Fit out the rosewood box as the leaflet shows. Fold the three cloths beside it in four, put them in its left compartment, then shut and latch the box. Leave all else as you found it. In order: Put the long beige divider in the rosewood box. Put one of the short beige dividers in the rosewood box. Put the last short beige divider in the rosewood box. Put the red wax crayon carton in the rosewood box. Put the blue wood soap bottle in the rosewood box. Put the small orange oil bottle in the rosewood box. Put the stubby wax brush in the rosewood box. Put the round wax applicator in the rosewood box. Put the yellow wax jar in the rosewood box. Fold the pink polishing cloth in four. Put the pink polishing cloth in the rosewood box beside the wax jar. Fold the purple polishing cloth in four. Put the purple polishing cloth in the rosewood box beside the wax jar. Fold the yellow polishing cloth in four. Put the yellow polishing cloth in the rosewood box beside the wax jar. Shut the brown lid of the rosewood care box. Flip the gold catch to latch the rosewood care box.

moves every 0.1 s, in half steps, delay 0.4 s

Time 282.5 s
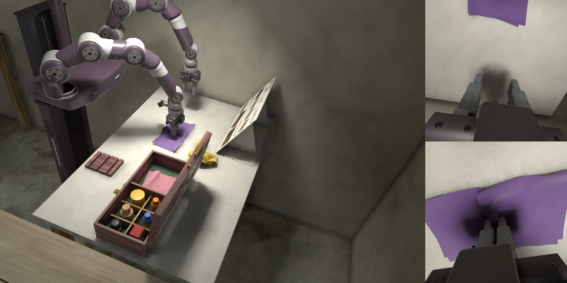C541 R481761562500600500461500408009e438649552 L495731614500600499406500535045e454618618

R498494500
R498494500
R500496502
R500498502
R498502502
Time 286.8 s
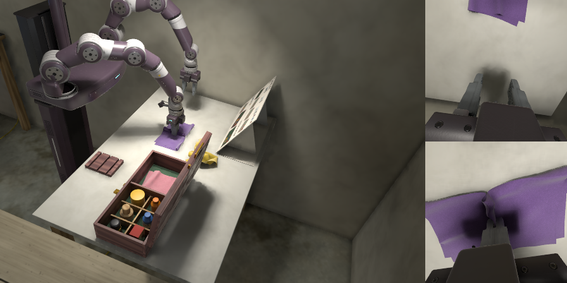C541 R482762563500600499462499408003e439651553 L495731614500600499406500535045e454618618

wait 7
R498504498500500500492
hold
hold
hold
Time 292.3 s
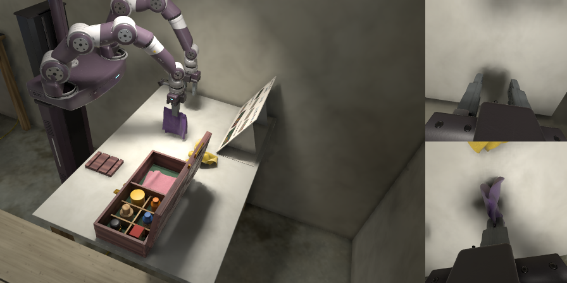C541 R482731563500600499462500408002e431627551 L496731614500600499406500535045e454618618

R506466447497496494500
R506466447497498494500
R506472448497498496500
R508478446497498496500
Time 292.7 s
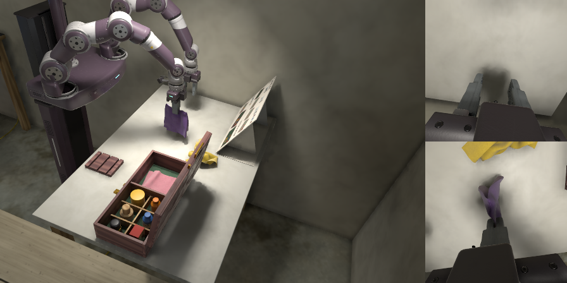C541 R483723555502600499463500407002e428622547 L496731614500600499406500535045e454618618

R508486444
R508492444497500496500
R508496444
R506496445497500496500
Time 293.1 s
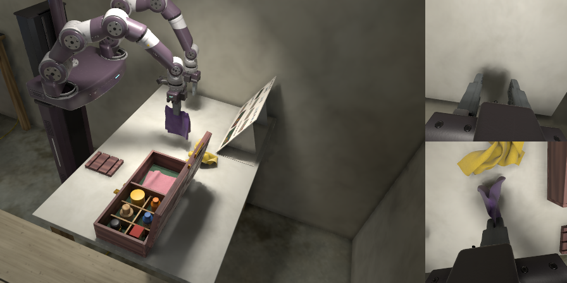C541 R485717545506600498465500406002e426617541 L495731614500600499406500535045e454618618

R506494445497500496500
R506494445
R508496444499500496500
R506498445
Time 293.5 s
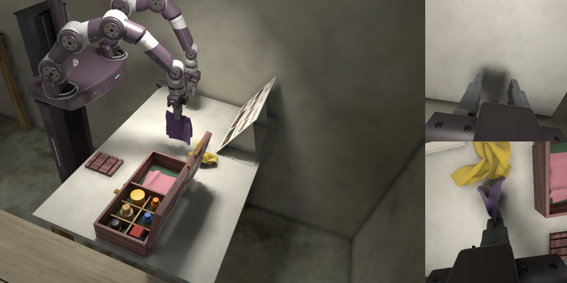C541 R487715533508600497465500406002e426617535 L496731614500600499406500535045e454618618

R502500449
R495508456498500500500
R490514461498500502500
R486518464501500504500
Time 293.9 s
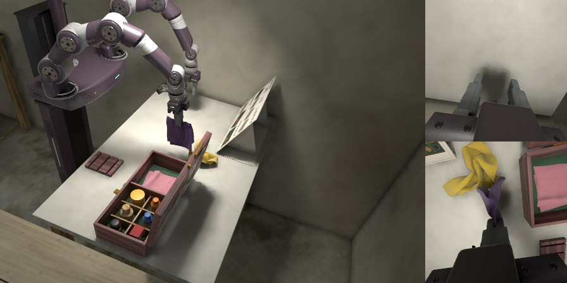C541 R489715522510599496465500406002e426618529 L495731614500600499406500535045e454618618

R485520466503500506500
R485520466
R485518466500500502500
R484516464
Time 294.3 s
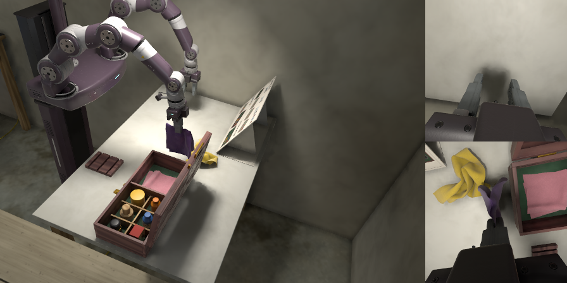C541 R489717512510599496465500406002e427619525 L495731614500600499406500535045e454618618

R485514466
R485516466
R485516466
R485520468500500502500
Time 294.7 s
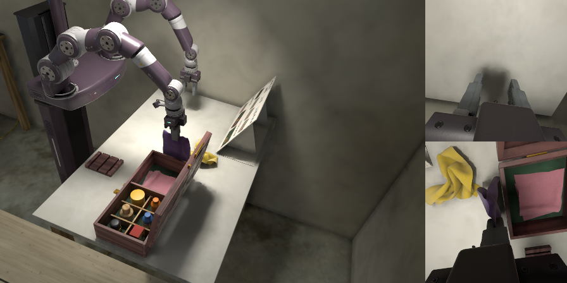C541 R487721505507600498465500406002e428622520 L496731614500600499406500535045e454618618

R486522472501500504500
R488524475501500506500
R491526477501500506500
R491526477501500506500
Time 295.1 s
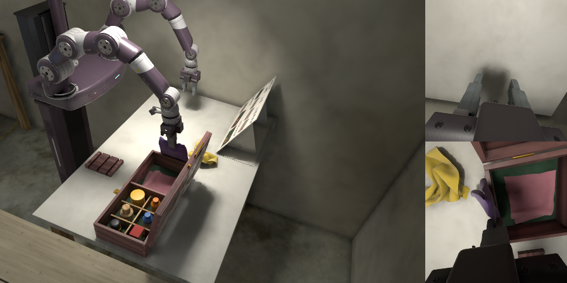C541 R484725498507600498465500406002e428624516 L495731614500600499406500535045e454618618

R491526477501500504500
R489524479501500504500
R489522481
R491520483
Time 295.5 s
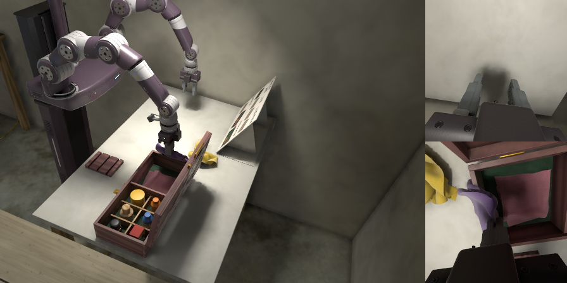C541 R482730492503600499465500406002e429628512 L495731614500600499406500535045e454618618

R491520483
R491520483
R491518483
R494514487
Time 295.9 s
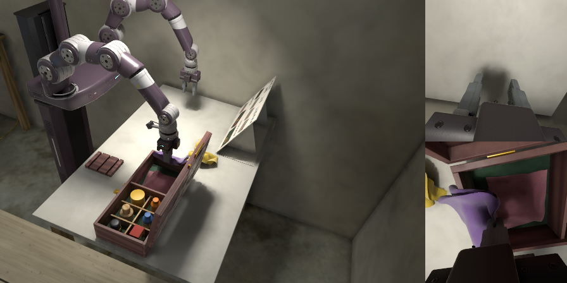C541 R480735488500600500465500406002e431633508 L495731614500600499406500535045e454618618

R495510491
hold
hold
hold
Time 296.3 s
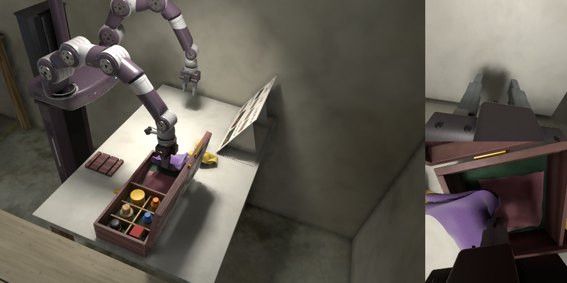C541 R479740484500600500465500406002e431636506 L495731614500600499406500535045e454618618

hold
hold
R497498496
R495500493
R492500489
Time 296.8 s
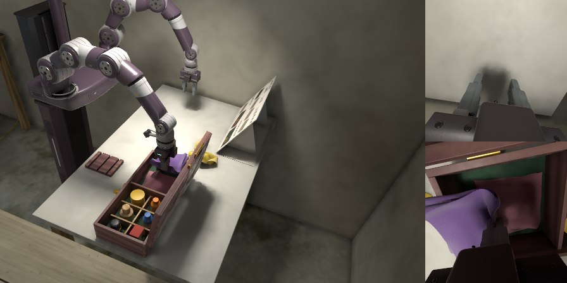C541 R478741483500600499465499406002e431637505 L495731614500600499406500535045e454618618

R492502487
R492502485
R494500485
R494500485
R492502487
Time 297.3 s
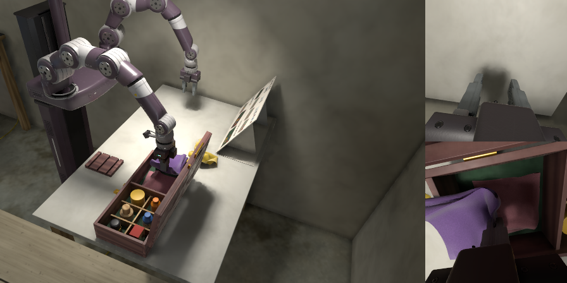C541 R478742482500600499465499406002e431638504 L495731614500600499406500535045e454618618

R492502489
R495500491
hold
hold
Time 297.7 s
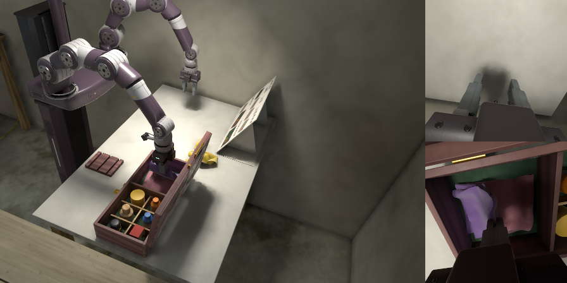C541 R477742478500600500465500406002e430638502 L495731614500600500406500535045e454618618

hold
hold
hold
hold
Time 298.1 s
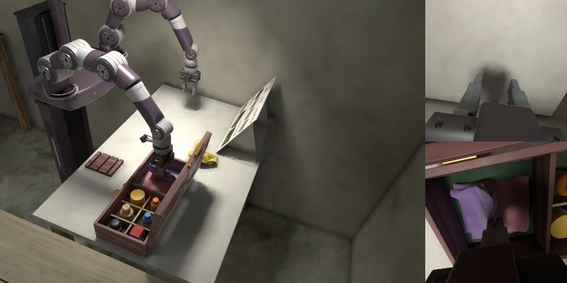C541 R476743476500600500465500406002e430639501 L495731614500600500406500535045e454618618

hold
R496500499504500499500
R495504495508500497500
R495508491509500495500
R494510487511500494500
R492510487511500494500
R492510487511500494500
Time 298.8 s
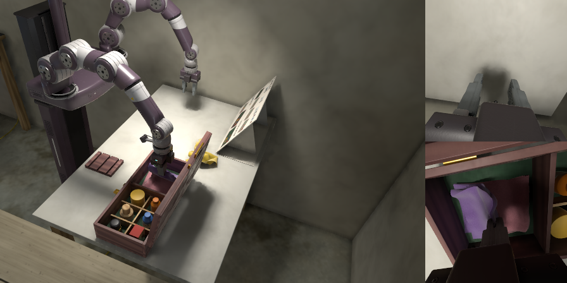C541 R476743476500600500465500406002e430639501 L495731614500600499406500535045e454618618

R492510489512500496500
R494510489512500496500
R496510488509500495500
R494512489509500495500
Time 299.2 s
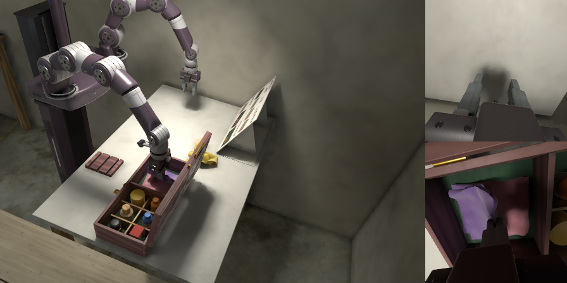C541 R475745474503600508465509407002e428642497 L495731614500600500406500535045e454618618

R493510491510500497500
R493510493510500497500
R497506492508500497500
R495506495506500497500
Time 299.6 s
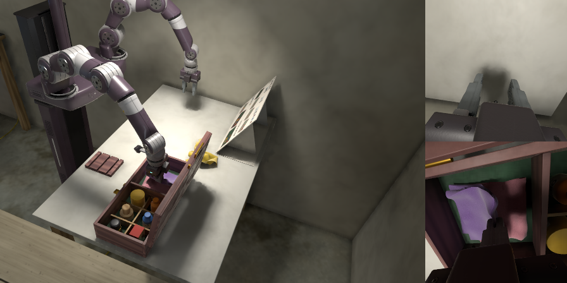C541 R474748471506598516466517408002e427645492 L495731614500600500406500535045e454618618

hold
hold
hold
R498498502500500500532
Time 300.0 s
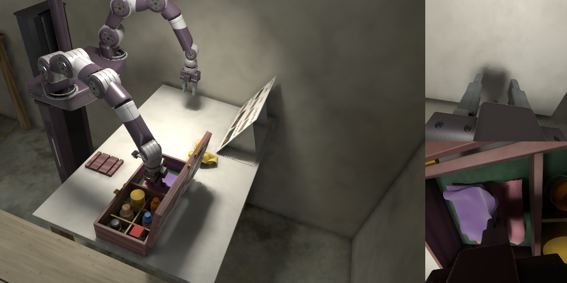C541 R473750470508597523466524409002e426649489 L495731614500600500406500535045e454618618

hold
R498498500
hold
R498496500
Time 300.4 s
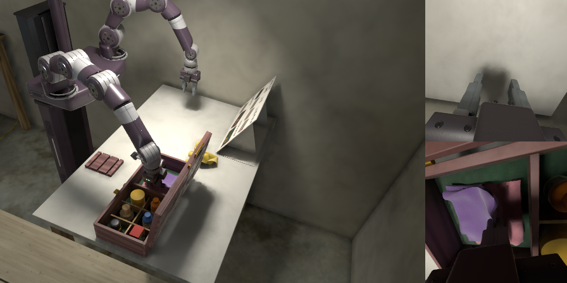C541 R473751469509597524466525409002e426650488 L495731614500600500406500535045e454618618

hold
R498494500
R498490498498500502500
R498482498494500503500
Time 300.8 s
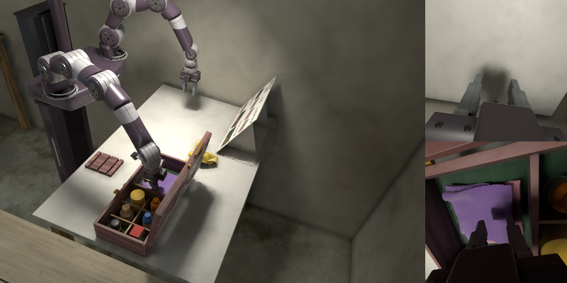C541 R473751469509597524466526409034e426650488 L495731614500600500406500535045e454618618

R498476500490500503500
R498472498488500504500
R498472498488500504500
R498470500488500504500
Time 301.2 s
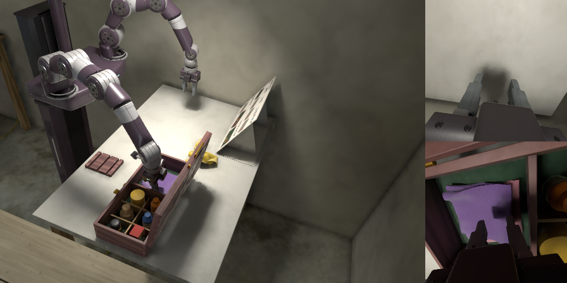C541 R473749468508597523466524409034e426650488 L495731614500600500406500535045e454618618

R498464510488500502500
R497458519488500500500
R498454525486500500500
R498454527486500500500
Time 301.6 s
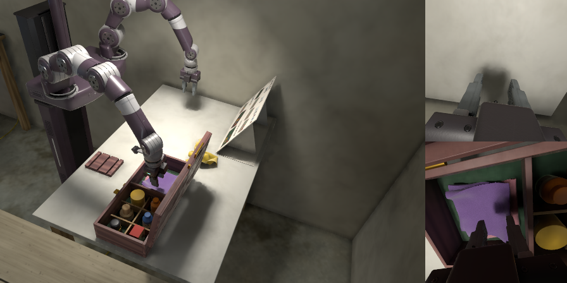C541 R473744468506599515465516408034e426644491 L495731614500600500406500535045e454618618

R498454529486500500500
R501456532488500500500
R503462544492500499500
R504470556
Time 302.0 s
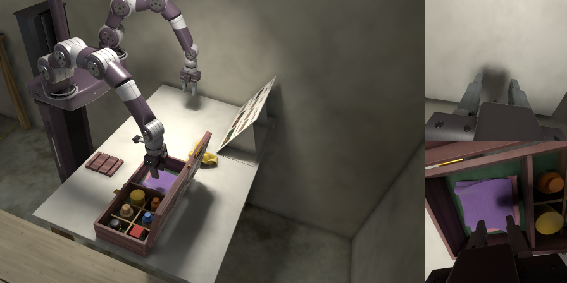C541 R473736472506600505465507406034e425634496 L495731614500600500406500535045e454618618

R506476564
R504480568
R504480570
R507480572
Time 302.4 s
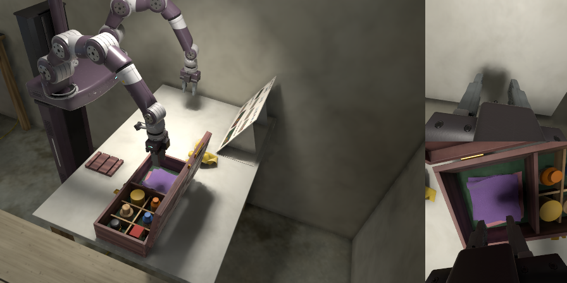C541 R473727479507600497465500406034e423625504 L495731614500600500406500535045e454618618

R509482572
R508484568
R509490561
R511498557
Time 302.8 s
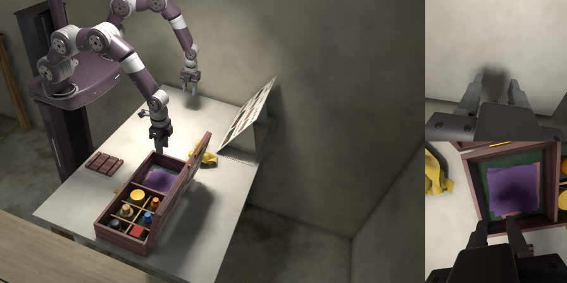C541 R475723494507600497465500406034e422619513 L495731614500600500406500535045e454618618

R512502555
R512502551
R510502543
R507502533
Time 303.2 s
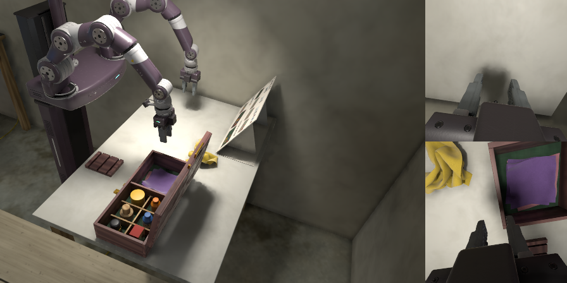C541 R477721507507600497465500406034e423616521 L495731614500600500406500535045e454618618

R503500520
hold
hold
hold
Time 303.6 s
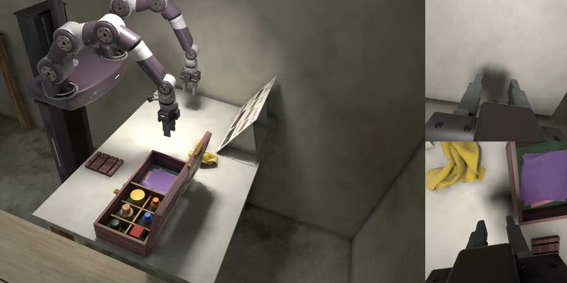C541 R480722517506600497465500406034e424617526 L496731614500600499406500535045e454618618

hold
hold
R498498498
hold
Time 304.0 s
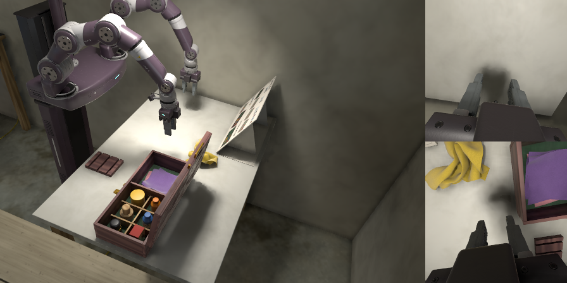C541 R480722519507600497465500406034e425618527 L495731614500600499406500535045e454618618

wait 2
L501500492500494500493
L505502479500488500500
L513504464500478500495
L517506453500470500500
L518506447500466498500
L518506445500466498500
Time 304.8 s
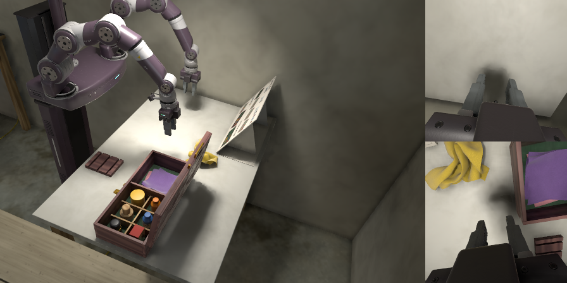C541 R480722519507600497465500406034e425617527 L496731613500600499405500532038e454618618

L518506445500466500500
L518506445500464500500
L520506444498464498500
L520508444498466498500
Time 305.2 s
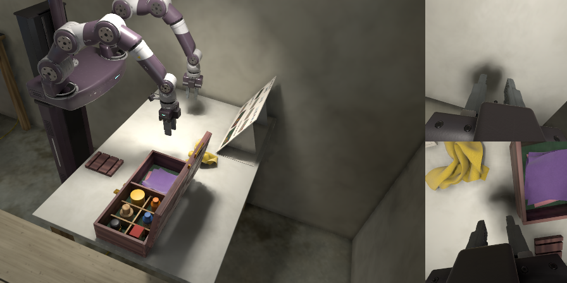C541 R480722519507600497465500406034e425617527 L500733604500600500401500511032e457621613

L520508446498466498500
L518510447500466500500
L518512445500468498500
L516516445498468498500
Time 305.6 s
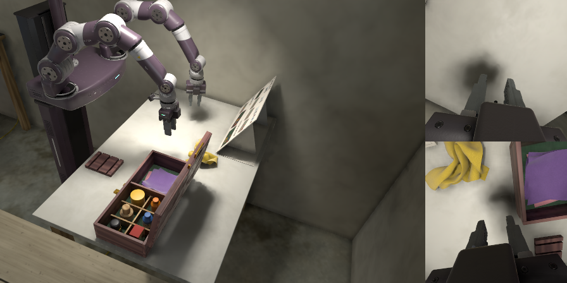C541 R480722519507600497465500406034e425617527 L504734592500600500401500485032e459626606

L516516445498468498500
L516518445498468500500
L518520445498470498500
L518522447500470498500
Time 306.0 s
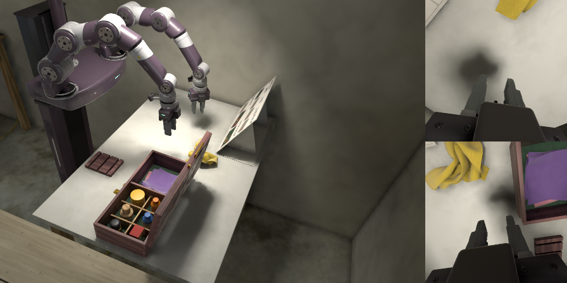C541 R480722519507600497465500406034e425617527 L509737580500600501407500462032e462632599

L516520447500470498500
L516520447498470498500
L515520449498472498500
L515520453498476498500
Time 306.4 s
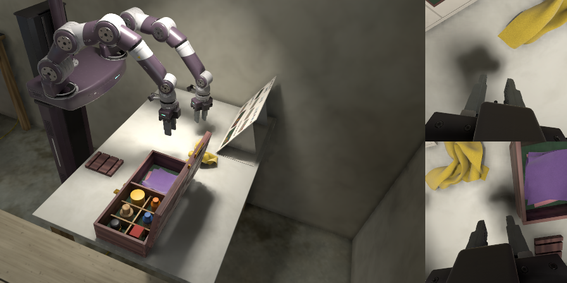C541 R480722519507600497465500406034e425617527 L513741569500600500419500442032e464640593

L511522464498484498500
L505522477
L502518488500498500500
L501512492
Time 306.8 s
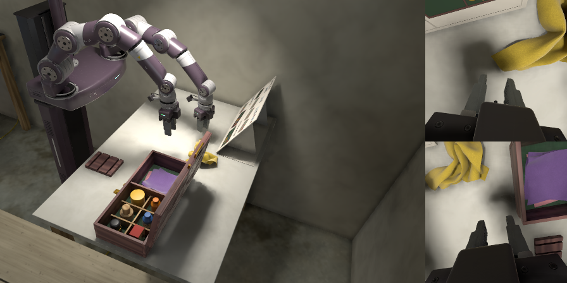C541 R480722519507600497465500406034e425617527 L517746558500600501433500426032e465650587

hold
hold
hold
hold
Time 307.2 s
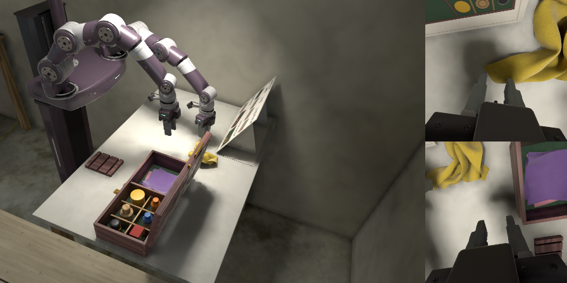C541 R480722519507600498465500406034e425617527 L518750553500600500437500422032e466659584

hold
hold
L496498503
hold
L498498502
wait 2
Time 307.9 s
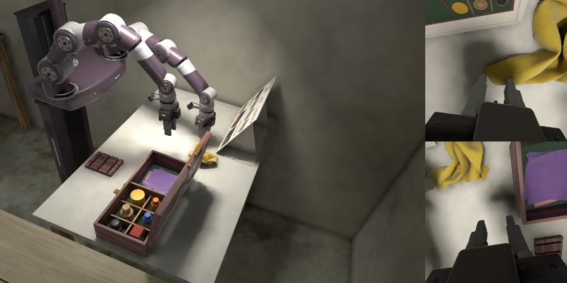C541 R480722519507600498465500406034e425617527 L518751553500600500437500423032e466660584

L498504502498500500497
L500510502498498500497
L502516502498496502500e506522501
L504520499496494503500e510524499
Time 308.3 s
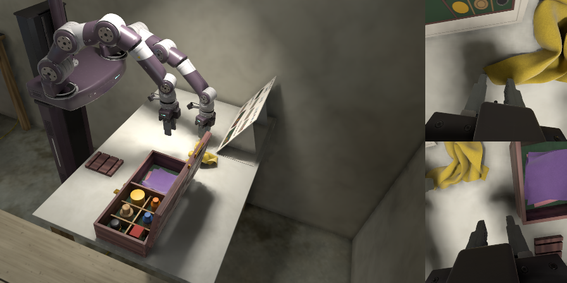C541 R480722519507600498465500406034e425617527 L518751553500600500437500423032e466660584

L504520499496494501500
L504518501498494500500
L502512502
L498510502
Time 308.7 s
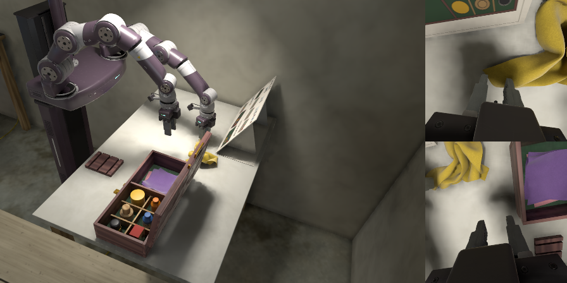C541 R480722519507600498465500406034e425617527 L519753553499600499438499422029e467663584

L498508500
L498510500
L498508500
L498508502
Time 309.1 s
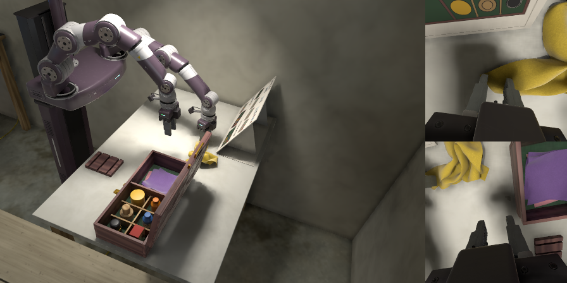C541 R480722519507600498465500406034e425617527 L520757553498600498441497419029e468667584

L498506502
Re502500500 L498504502e504504499
L496504501
hold
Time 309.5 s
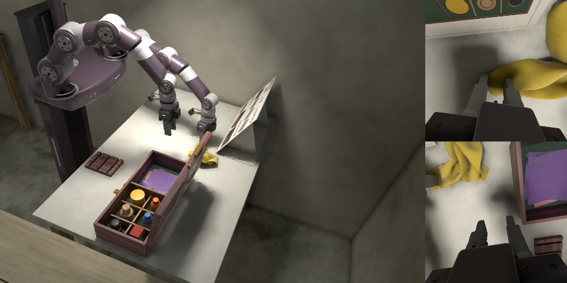C541 R480722519507600498465500406034e425617527 L520759553498600498441497419029e468670584

L496504503500500500500
hold
hold
L496504501500500500497
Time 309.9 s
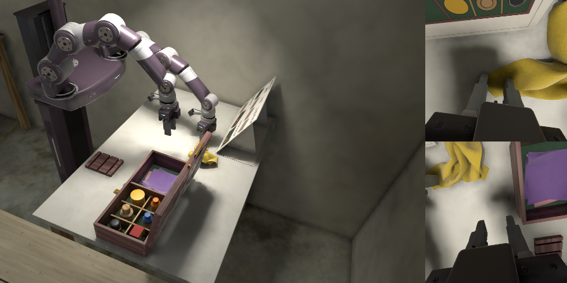C541 R480722519507600498465500406034e425617527 L520760553498600497441497419029e468670584

L496504499500500500496
L494504499
L494504499502500500497
L494504499
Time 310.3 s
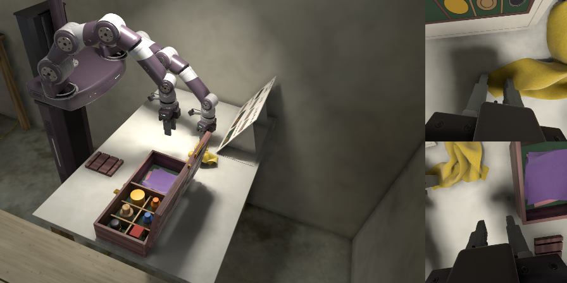C541 R480722519507600498465500406034e425617527 L520760553498600497441497420029e468669584

L494504499500500502497
L494504499
L494504499500500500497
hold
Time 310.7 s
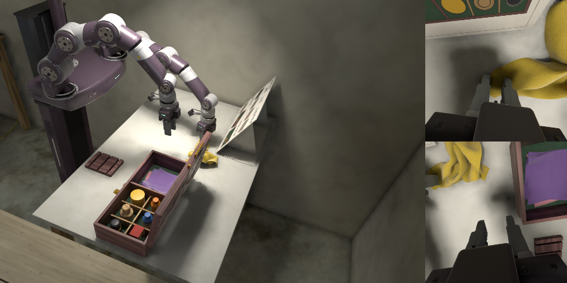C541 R480722519507600498465500406034e425617527 L520760552498600497441497420022e468669584

L492504499500500500497
hold
L494504499502500502497
L492504499
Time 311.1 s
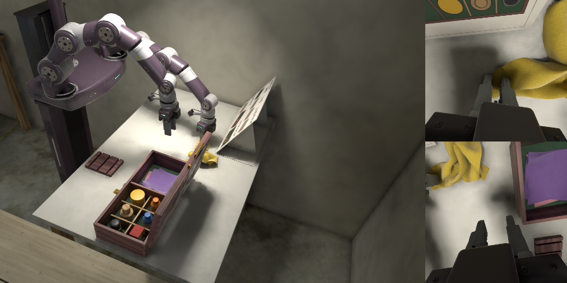C541 R480722519507600498465500406034e425617527 L520760552498600497441496420017e468669584

L492504499500500500497
L491504497
L494504499500500500497
hold
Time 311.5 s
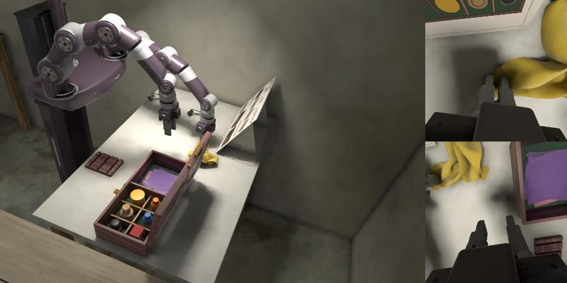C541 R480722519507600498465500406034e425617527 L519760551498600497441497420011e468669583

L494504501
hold
hold
hold
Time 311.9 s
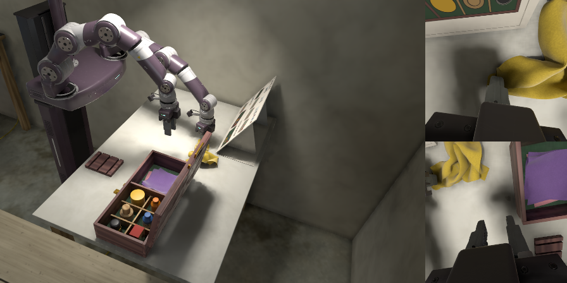C541 R480722519507600498465500406034e425617527 L519760551499600497441497419000e468669583

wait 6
L495504505
L497504509
L500504514
L503506518
L504506526500496502500
L503506532502492502500
L503506536502488500500
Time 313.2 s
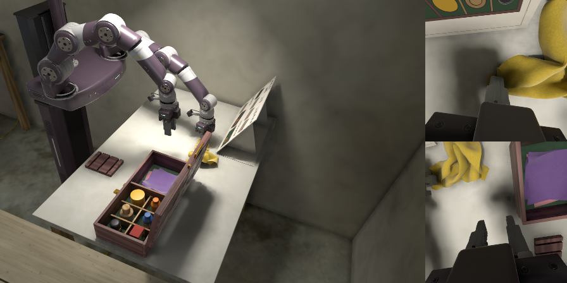C541 R480722519507600498465500406034e425617527 L519760551499600497441497420000e468668583

L502506538502486500500
L502506540502486502500
L502506540502484502500
L500506540502484500500
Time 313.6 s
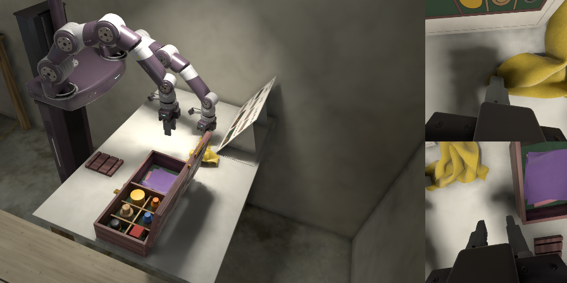C541 R480722519507600498465500406034e425617527 L521760556499600497444497417000e469667585

L498506541502484500500
L494506541502486502500
L492506542502484502500
L490506540502484502500
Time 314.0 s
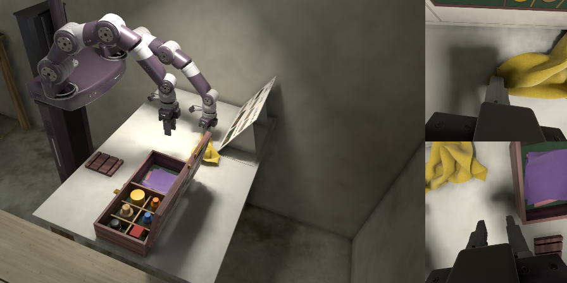C541 R480722519507600498465500406034e425617527 L522760563499600497453497412000e471664589

L488506540502484502500
L488506542502484502500
L490506540502484502500
L490508540502484502500
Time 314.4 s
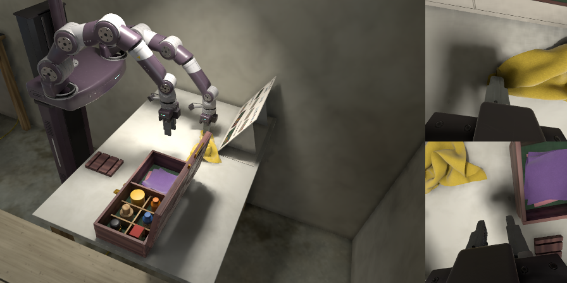C541 R480722519507600498465500406034e425617527 L522760571500600498463498407000e472660592

L490508540502486502500
L489508534502488502500
L492508526502490502500
L492508515
